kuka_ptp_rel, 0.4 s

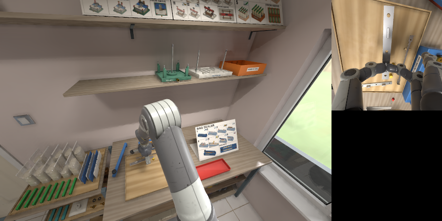R joints -17 32 -5 111 -6 38 -5, 574 120 122, 8 1 -100, 99 9 8, 0, tips 0 -13 157, 30 100 175, 0 9 159, -30 100 175. Torso joints 794. Base. Camera 25 131 886, 81 -25 -53, -29 -96 0

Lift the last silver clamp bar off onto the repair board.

PTP_REL {A1 -2.66, A2 3.57, A3 0.83, A4 4.87, A5 2.81, A6 -9.75, A7 5.09}
